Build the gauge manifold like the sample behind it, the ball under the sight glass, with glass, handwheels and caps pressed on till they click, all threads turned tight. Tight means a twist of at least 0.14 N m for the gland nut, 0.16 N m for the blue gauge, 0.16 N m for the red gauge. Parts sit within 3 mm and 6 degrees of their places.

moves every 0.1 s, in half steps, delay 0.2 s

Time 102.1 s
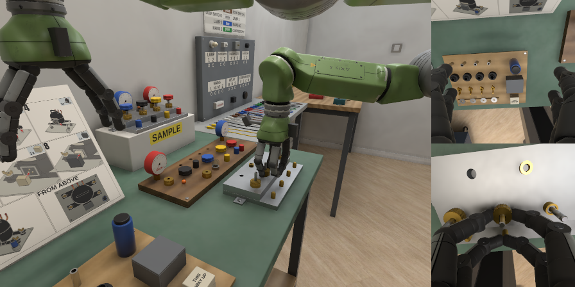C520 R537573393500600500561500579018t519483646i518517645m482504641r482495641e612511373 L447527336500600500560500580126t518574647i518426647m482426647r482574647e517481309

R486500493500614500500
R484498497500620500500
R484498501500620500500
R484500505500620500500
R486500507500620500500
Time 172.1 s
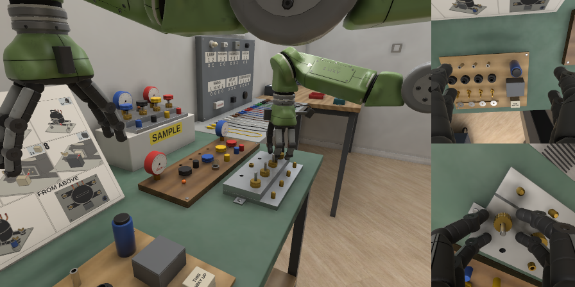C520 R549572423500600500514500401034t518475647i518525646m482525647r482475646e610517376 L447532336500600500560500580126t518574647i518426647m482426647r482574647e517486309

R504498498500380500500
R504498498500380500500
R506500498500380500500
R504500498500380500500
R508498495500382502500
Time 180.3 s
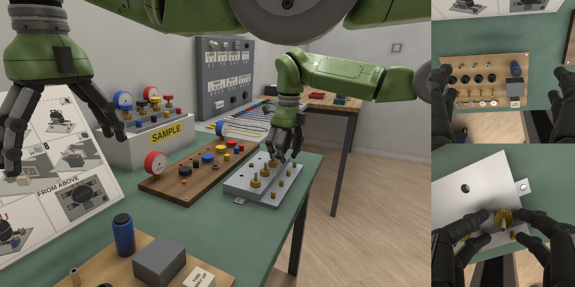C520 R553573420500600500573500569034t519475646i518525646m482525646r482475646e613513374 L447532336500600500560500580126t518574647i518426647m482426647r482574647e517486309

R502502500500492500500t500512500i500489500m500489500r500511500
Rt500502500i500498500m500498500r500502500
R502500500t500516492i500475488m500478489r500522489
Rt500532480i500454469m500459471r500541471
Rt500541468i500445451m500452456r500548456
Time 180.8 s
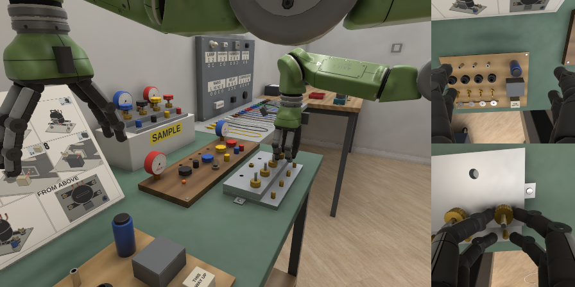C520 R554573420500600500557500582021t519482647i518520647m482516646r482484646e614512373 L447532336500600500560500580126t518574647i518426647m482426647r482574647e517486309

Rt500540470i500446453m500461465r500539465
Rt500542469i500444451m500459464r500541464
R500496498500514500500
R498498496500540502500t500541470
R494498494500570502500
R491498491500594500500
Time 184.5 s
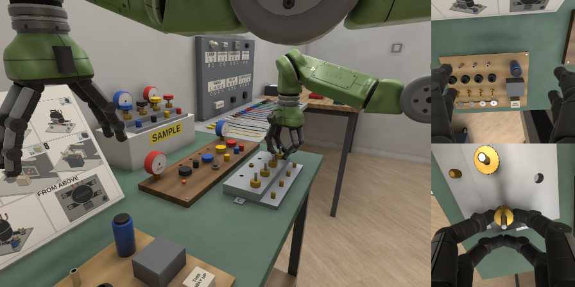C520 R554574426500600500430500572017t518485645i518518645m482505640r482496640e611522376 L447532336500600500560500580126t518574647i518426647m482426647r482574647e517486309

Rt501499500
Rt500500499i500502500m500501499r500500499
Rt500500499i500502500m500501500r500499500
Rt500496500i500506501m500510503r500489503
Rt501494500i500504500m500513504r500486504
Rt501494501i500503501m500513504r500486504
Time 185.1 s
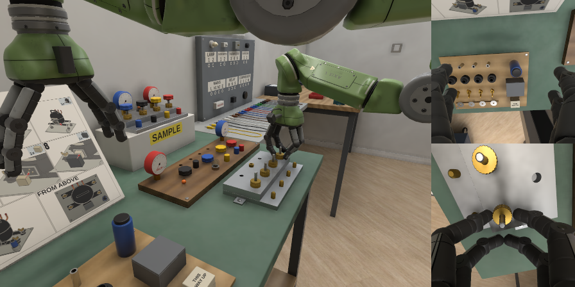C520 R553573426500600500431500572025t518480646i518521646m482508641r482493641e611522376 L447532336500600500560500580126t518574647i518426647m482426647r482574647e517486309

Rt501498501m500509503r500491503
Rr500495502
Rt500501500m500503501r500497501
hold
hold
hold
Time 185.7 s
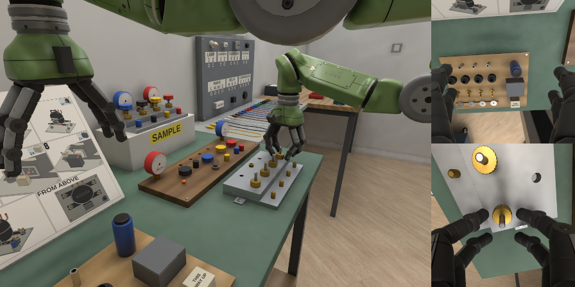C520 R553573426500600500431500572034t519475647i518525647m482524647r482476646e611522376 L447532336500600500560500580126t518574647i518426647m482426647r482574647e517486309

R502478498500498500500
R500456494500492500500
R487444481500466502500
R474448468500436500500
R465466458500414500500
R461482453498404498500
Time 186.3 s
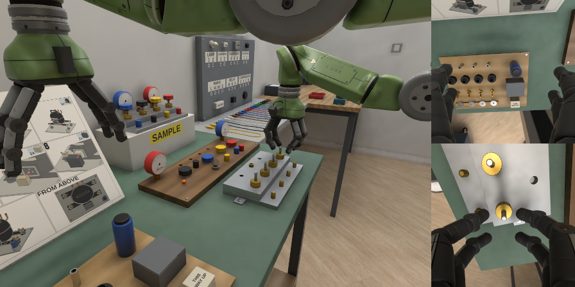C520 R552566425500600500424500565034t519475647i518525647m482524647r482476646e610521376 L447532336500600500560500580126t518574647i518426647m482426647r482574647e517486309

R461492451498400500500
R461492451500400500500
R461494451500400500500
R461492451500400500500
R461492453498400500500
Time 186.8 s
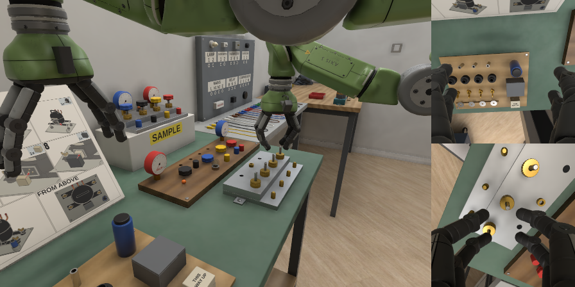C520 R543561413500600500401500488034t519475647i518525647m482524647r482476646e608518377 L446532336500600500560500580126t518574647i518426647m482426647r482574647e517486309

R463496454498402500500
R465510456498406502500
R468524460500416502500
R480538473500444502500
R489542485500472502500
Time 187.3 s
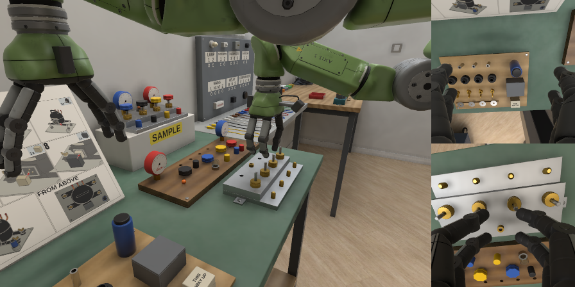C520 R532561401501600500445501416034t519475647i518525647m482524647r482476646e603516377 L446532336500600500560500580126t518574647i518426647m482426647r482574647e517486309

R498530496500490502500
R502510500
hold
hold
hold
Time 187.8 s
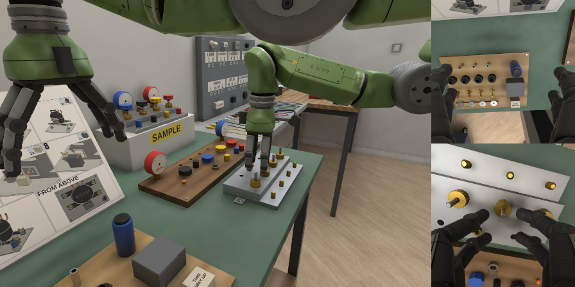C520 R529569397500600500470500404034t519475647i518525647m482524647r482476646e603517376 L446532336500600500560500580126t518574647i518426647m482426647r482574647e517486309

hold
R502508500
R502516500498500498500
R502522498
R502518500t500503500i500497500m500497500r500502500
R502514500t500508500i500491500m500491500r500508500
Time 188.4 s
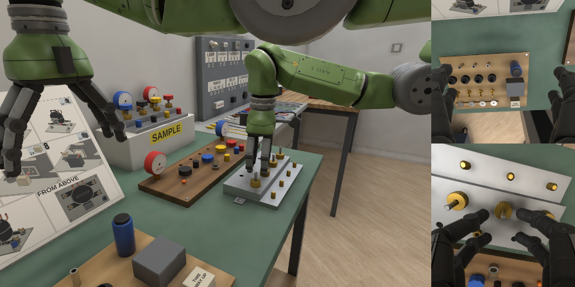C520 R529570397500600500470500405034t519475647i518525647m482524647r482476646e603518376 L446532336500600500560500580126t518574647i518426647m482426647r482574647e517486309

Rt500512500i500487500m500488500r500512500
Rt500504500i500498499m500498499r500503500
Rt500507497i500488495m500490496r500510496
Rt500517491i500473486m500477488r500522488
Rt500526486i500462478m500466480r500533480
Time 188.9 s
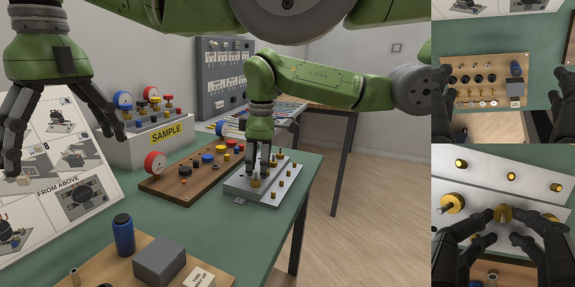C520 R529573397501600500470500405021t519482647i518519648m482516647r482484647e602518376 L446532336500600500560500580126t518574647i518426647m482426647r482574647e517486309

Rm500475484r500524485
Rt500527486i500461478m500476485r500524486
R502498498
hold
R504498500500514500500
R506500504500538500500
R507500508500564500500
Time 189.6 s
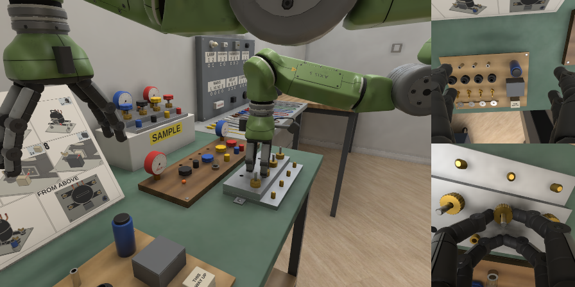C520 R529573397501600500470500405018t519483646i518517646m482505641r482495641e603518376 L446532336500600500560500580126t518574647i518426647m482426647r482574647e517486309

R509500511500586500500
R513498511500600500500
R515498509500604500500
R516500507500604500500
R520502499498606500500
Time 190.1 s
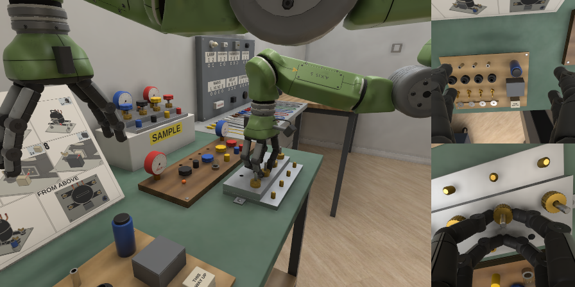C520 R531574400501600499423500437018t517483646i518518646m482505641r482495641e603519376 L447532336500600500560500580126t518574647i518426647m482426647r482574647e517486309

R523500491500606500500
R523500483498606500500i499466480
R524502475496596500500
R516502469496580500500t503524488i500470482m500472483r500523486
R510504467496554500500m500469481
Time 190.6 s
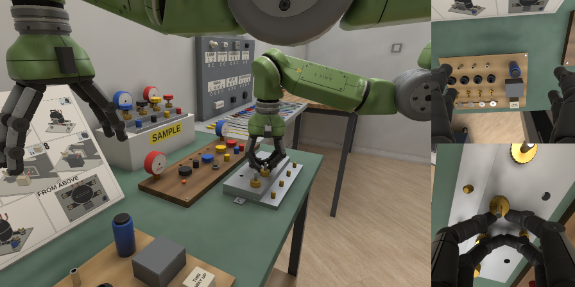C520 R534573404500600502403499523003t516488644i518508643m482507642r482497641e607521376 L446532337500600500560500580126t518574647i518426647m482426647r482574647e517487309

R506506468496528500500i500473483m500466480
R506506470
Rt505514493i500476485m500465481r500515490
Rt505512494i500478487m500468483r500512492
R505506476t505515492i500474484m500464479r500516489
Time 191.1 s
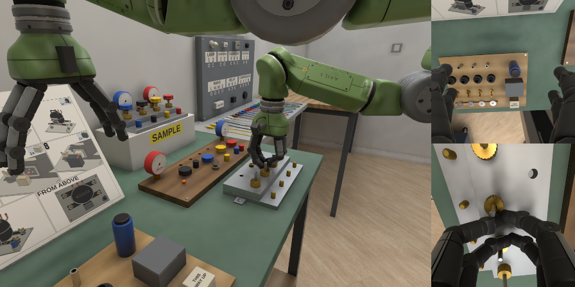C520 R536573403499600502420498559000t514497641i518503642m482512645r482504639e608522375 L447532337500600500560500580126t518574647i518426647m482426647r482574647e517487308

R503504486t505516491i500472482m500462477r500517487
R502500494t506517490i500471481m500461477r500519487
R502496500m500461476r500520486
R504490502t506519488
R504482500t505518489i500475483m500464478r500519487
R504480500t504516491i500479487m500468482r500515490
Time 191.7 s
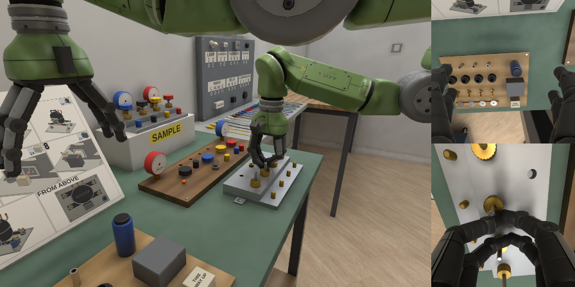C520 R535572404499600501420499560000t513496643i518502642m482511646r482503640e607522375 L446532336500600500560500580126t518574647i518426647m482426647r482574647e517487308

R504484498t502503497i500495496m500486492r500500498
Rt503486502i500516503m500508500r500482505
Rt503481502i500523504m500516501r500475506
hold
Rt501492501
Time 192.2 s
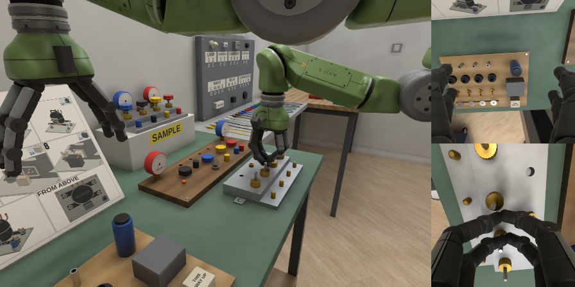C520 R536569404499600500420499560000t516491644i518504643m482509645r482496642e607521376 L447531336500600500560500580126t518574647i518426647m482426647r482574647e517486308

hold
hold
hold
hold
R502500496
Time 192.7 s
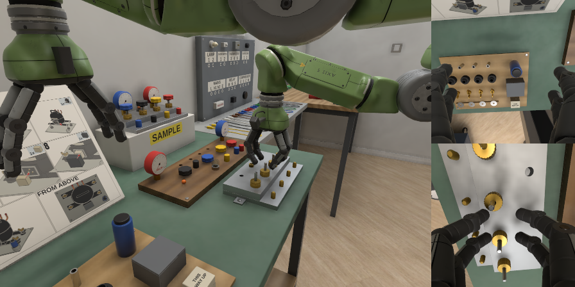C520 R536570404500600500420500560033t518475647i518525647m482525647r482475647e607521376 L446532336500600500560500580126t518574647i518426647m482426647r482574647e517486309

R503500488500502500500
R503498480500504500500
R503498476500506500500
R503500480
hold
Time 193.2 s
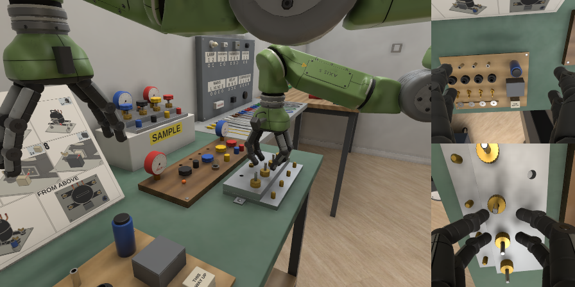C520 R536570402500600500421500561034t518475647i518525647m482525647r482475647e607521375 L446532336500600500560500580126t518574647i518426647m482426647r482574647e517486309

hold
R502498500
hold
R502500500498496500500
R500502500500488500500
R500504502500482500500
